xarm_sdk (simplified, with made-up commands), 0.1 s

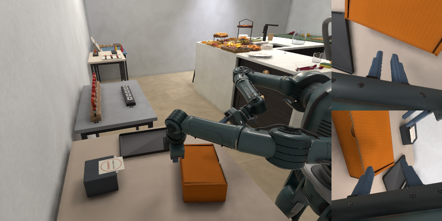R 441 -109 169, 81 23 -54, 53 11 84, 55. L 625 17 147, 4 -35 -94, -11 93 -35, 18. Base. Camera 618 658 657, 5 -90 -44, -100 -4 -3
right.set_servo_cartesian([440.7, -108.5, 169.3, 123.0, -1.7, 104.7])
right.set_gripper_position(428)
left.set_servo_cartesian([625.0, 16.9, 147.0, -159.6, 0.1, -173.5])
left.set_gripper_position(142)
base.move(0.0, 0.0, 0.0)

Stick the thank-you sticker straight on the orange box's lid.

right.set_servo_cartesian([440.7, -108.5, 169.3, 123.1, -1.7, 104.7])
left.set_servo_cartesian([625.1, 16.5, 146.9, -159.7, 0.1, -173.5])
base.move(0.5, -24.3, 3.3)
